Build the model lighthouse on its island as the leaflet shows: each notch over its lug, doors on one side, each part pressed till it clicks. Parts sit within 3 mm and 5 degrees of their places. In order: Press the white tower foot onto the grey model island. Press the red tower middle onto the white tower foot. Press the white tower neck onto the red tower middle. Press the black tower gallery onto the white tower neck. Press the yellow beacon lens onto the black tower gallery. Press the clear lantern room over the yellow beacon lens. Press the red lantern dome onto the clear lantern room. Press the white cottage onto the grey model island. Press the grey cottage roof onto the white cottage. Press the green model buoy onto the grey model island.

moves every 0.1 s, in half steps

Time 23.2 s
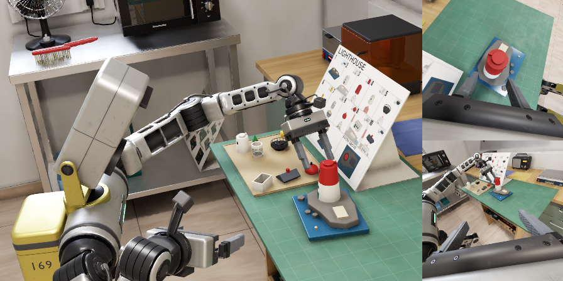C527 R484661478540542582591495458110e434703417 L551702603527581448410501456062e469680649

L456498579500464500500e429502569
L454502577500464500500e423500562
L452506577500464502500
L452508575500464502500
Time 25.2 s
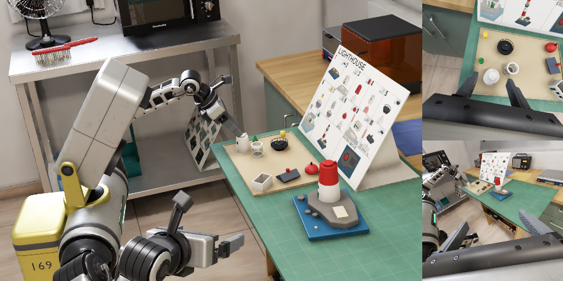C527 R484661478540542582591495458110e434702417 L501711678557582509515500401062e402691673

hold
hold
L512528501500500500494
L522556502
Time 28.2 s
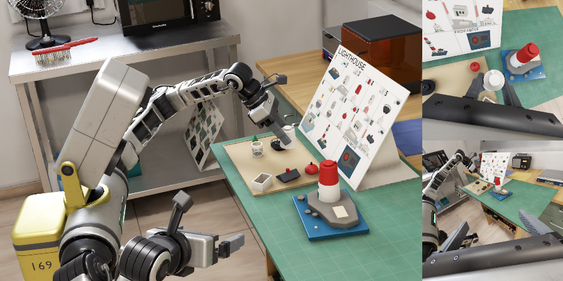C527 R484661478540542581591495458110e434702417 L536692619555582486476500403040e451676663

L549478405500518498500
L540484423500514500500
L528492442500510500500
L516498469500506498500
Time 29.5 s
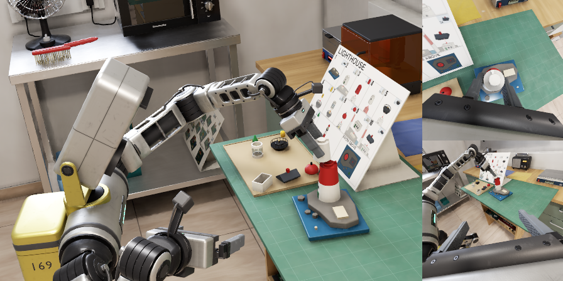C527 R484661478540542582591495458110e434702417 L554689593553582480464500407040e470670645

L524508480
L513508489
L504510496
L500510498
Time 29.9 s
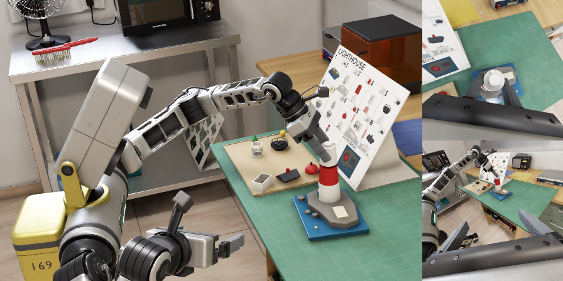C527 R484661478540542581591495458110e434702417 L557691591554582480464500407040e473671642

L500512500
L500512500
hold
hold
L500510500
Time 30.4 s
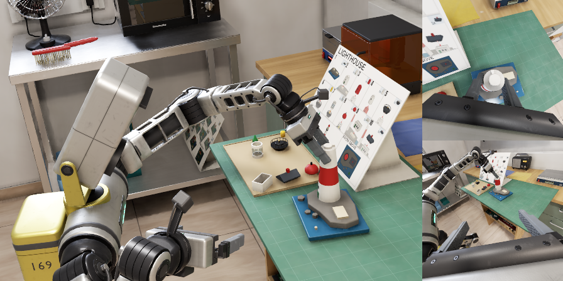C527 R484661478540542582591495458110e434702417 L557692591554582480464500407040e472672643

L500516500
L500524500
L500528500
L500530500
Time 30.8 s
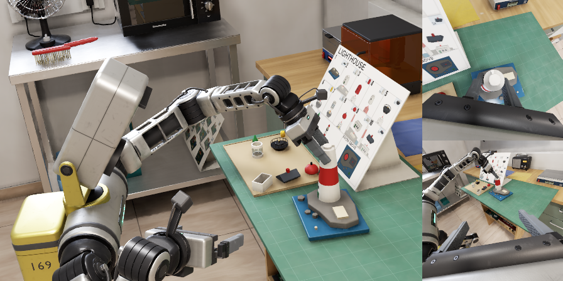C527 R484661478540542582591495458110e434702417 L557693591556580479465501406040e472672644

hold
hold
L500512498
L500500498
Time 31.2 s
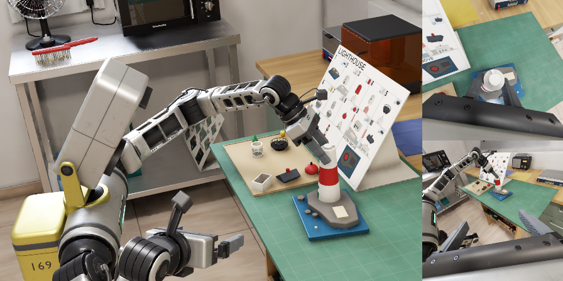C527 R484661478540542582591495458110e434702417 L557693591555581480465501406040e472672643

L500496498
hold
hold
hold
L500496498500500498528
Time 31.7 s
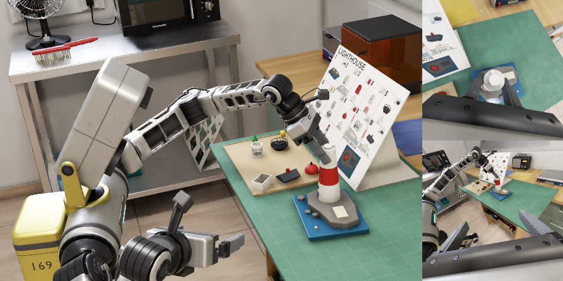C527 R484661478540542581591495458110e434702417 L557693591554582480464500407040e472672642

hold
L500498500500500500500
L500502502
L483498509
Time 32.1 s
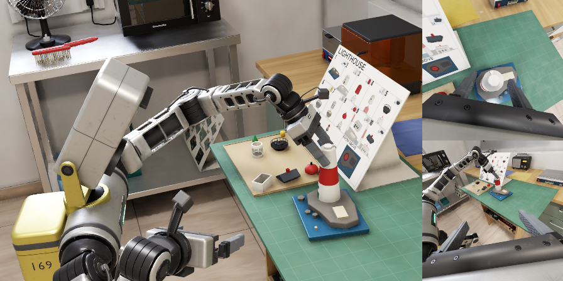C527 R484661478540542582591495458110e434702417 L556692591554582480464501407068e472671642

L456492521
L445488534498492500500
L453494541498478500500
L466502546500468500500
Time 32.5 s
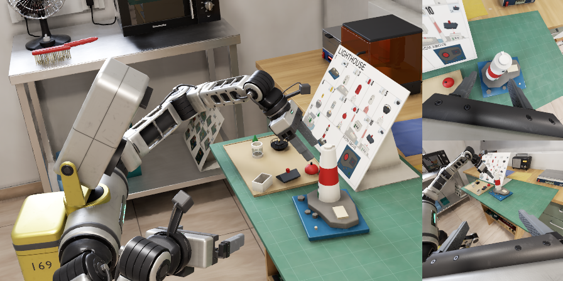C527 R484661478540542582591495458110e434702417 L546690598556581485475500403068e466672650

L476506548500464500500
L482510551500462502500
L486510551500462502500
L488512551500462500500
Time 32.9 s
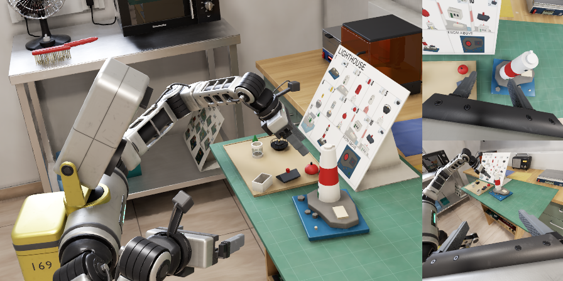C527 R484661478540542582591495458110e434702417 L543692609558582501502500400068e461672655

L490514551502462500500
L492514554502462500500
L494514552500462500500
L494514552500462500500e494494504
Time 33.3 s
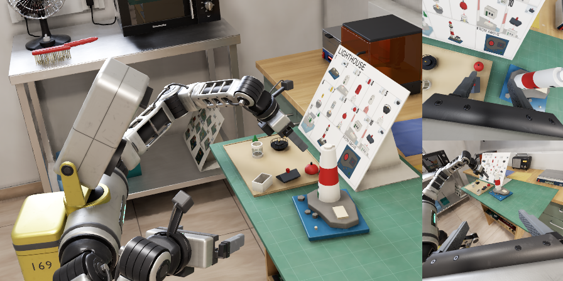C527 R484661478540542582591495458110e434702417 L541695621555581518531500405068e459672656

L494516554500462500500
L494514552500462500500
L494516552500462500500
L494514550500462500500
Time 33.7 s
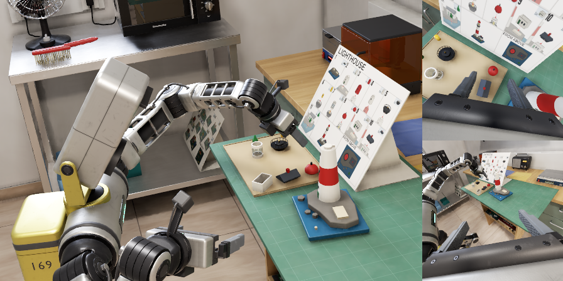C527 R484661478540542582591495458110e434702417 L540699632548581533556500417068e458672657

L492514552500462500500
L492516552502462500500
L492516552502464500500
L492514550500464500500
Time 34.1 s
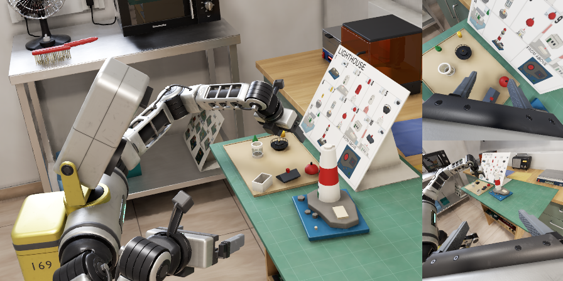C527 R484661478540542582591495458110e434702417 L538702643537581545577500436068e459673657

L492514550500462500500
L492514550500462500500
L490516549500462500500
L490516549500462500500
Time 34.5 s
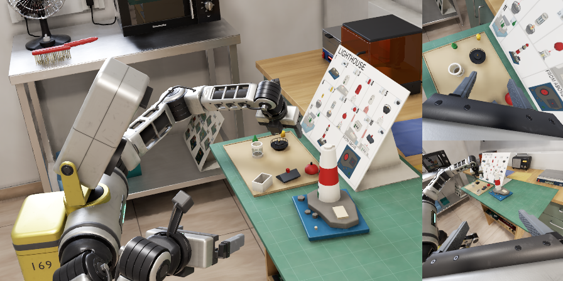C527 R484661478540542582591495458110e434702417 L536705654523581553592500461068e460674656

L490514547502462500500
L490514547502464500500
L490516547500464500500
L490518547500462500500
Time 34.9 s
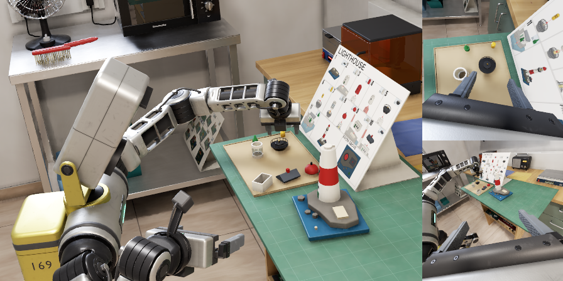C527 R484661478540542581591495458110e434702417 L534708664507581558599500488068e462676655

L491518545500462500500
L491520541500466500500
L491526537500470500500
L494524528502478500500
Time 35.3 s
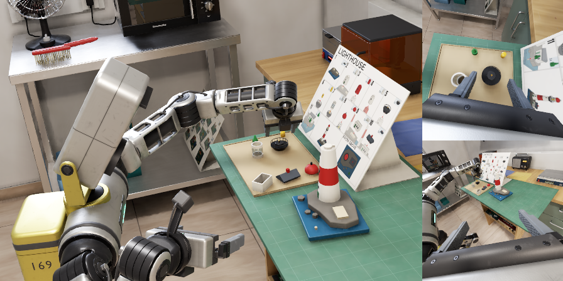C527 R484661478540542581591495458110e434702417 L532713673493581558599500512068e465678653

L499512512502490500500
L500502502
hold
hold
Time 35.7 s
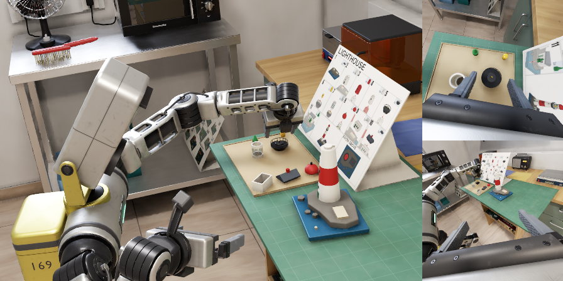C527 R484661478540542582591495458110e434702417 L532714674491581558599500515068e466678652

L499524510
L498548520
L499554518e495516508
L499544508
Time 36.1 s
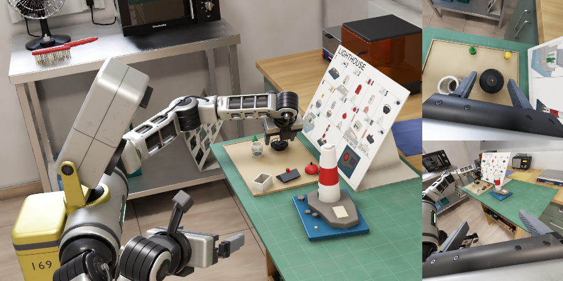C527 R484661478540542581591495458110e434702417 L532723677491581558599500515068e465681653

L500524502
hold
L500500500
hold
L500500500498500500460
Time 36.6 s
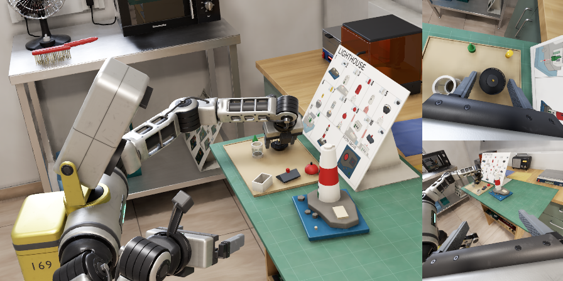C527 R484661478540542582591495458110e434702417 L532725677491581558599500515068e465682654

L500500500500500500460
L500500500500500500460
L500500500500500500490
L500496498500500500490
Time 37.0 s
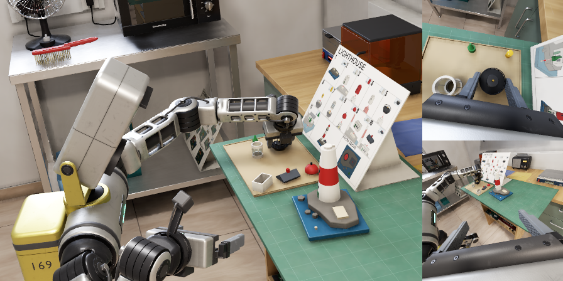C527 R484661478540542582591495458110e434702417 L532725677491581558599500515054e465682654

L502476496500504500490
L505456490500510500500
L507456485500522500500
L511466481500532500500
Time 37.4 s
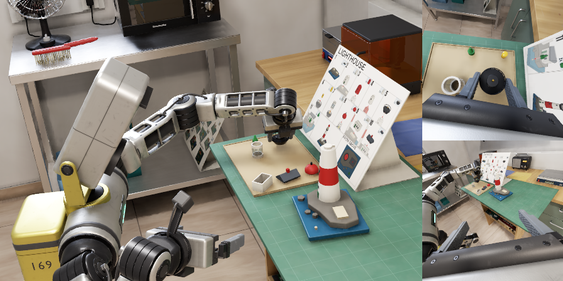C527 R484661478540542582591495458110e434702417 L533718675496581559600500506054e464679654

L514472477500536500500
L514474475500538500500
L514478473500538500500
L514478471500536500500
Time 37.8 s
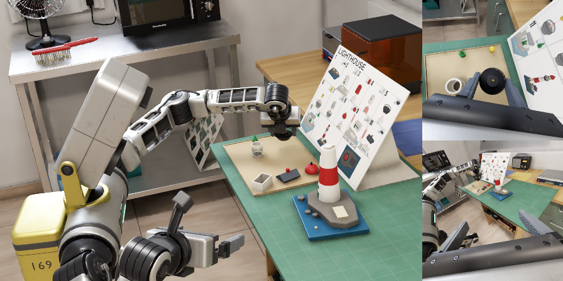C527 R484661478540542582591495458110e434702417 L536713670513581557598500478054e460678657

L514478469500536500500
L512480469500538500500
L514480469500538500500
L514480469500538500500
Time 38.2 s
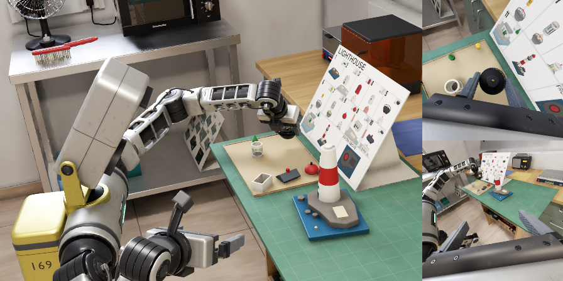C527 R484661478540542582591495458110e434702417 L539708663528581552588500452054e457677659

L515482467500538500500
L513482467498538500500
L513482467498538500500
L513482467500536500500e492490503
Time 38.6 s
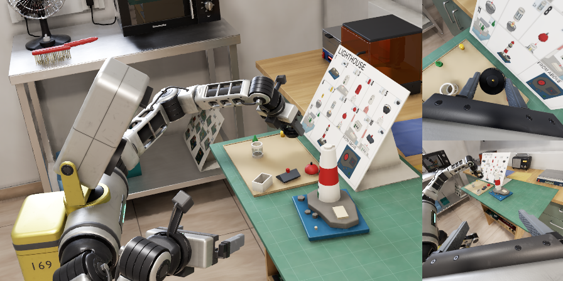C527 R484661478540542582591495458110e434702417 L542704656542581541571500429054e454676661

L513482467500536500500
L513480465500538500500
L513480465500538500500
L513482465500538500500
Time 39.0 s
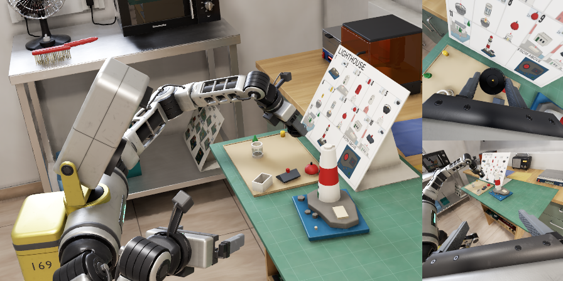C527 R484661478540542582591495458110e434702417 L544700648551581529548500412054e453675662

L513482465500538500500
L511482465500538500500
L511482465500536500500
L511482465500536498500
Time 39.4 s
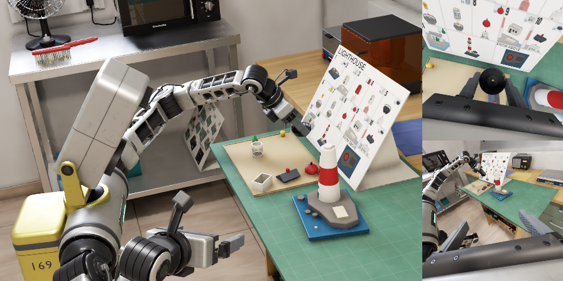C527 R484661478540542582591495458110e434702417 L547696641557581513522501402054e453675661

L511482465498538498500
L509482465498538500500
L509480465500538500500
L509480465500538500500
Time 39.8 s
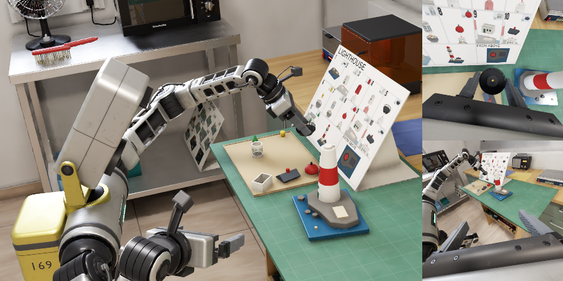C527 R484661478540542582591495458110e434702417 L549692633559581496494500400054e455674661

L509482465500538500500
L509482465500536500500
L509482465500536500500
L507482464500538500500
